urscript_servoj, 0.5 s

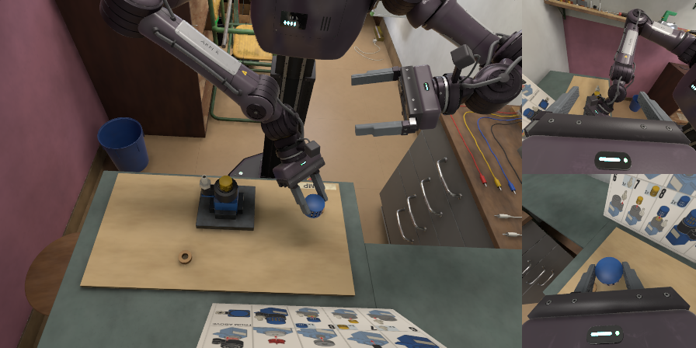R joints 101 24 -124 111 -21 -27 -61, 506 63 132, 50 50 -70, 71 -71 0, 48. L joints 47 60 -25 113 -62 40 -111, 447 97 393, -1 -96 -29, -99 -2 10, 110. Torso joints 803. Base. Camera 910 -61 783, -59 -1 -81, -10 99 6
servoj([1.7600, 0.4135, -2.1579, 1.9348, -0.3653, -0.4753, -1.0651]) # right
rq_move(144) # right
servoj([0.8199, 1.0491, -0.4299, 1.9773, -1.0881, 0.7044, -1.9446]) # left
rq_move(0) # left
set_torso([0.803])
set_base([0.000, 0.000, 0.0000])

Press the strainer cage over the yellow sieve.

servoj([1.9090, 0.8437, -2.1871, 2.1783, -0.4180, -0.3441, -1.2377]) # right
rq_move(165) # right
servoj([0.8190, 1.0505, -0.4301, 1.9763, -1.0882, 0.7054, -1.9464]) # left
set_base([0.000, 0.000, -0.0001])
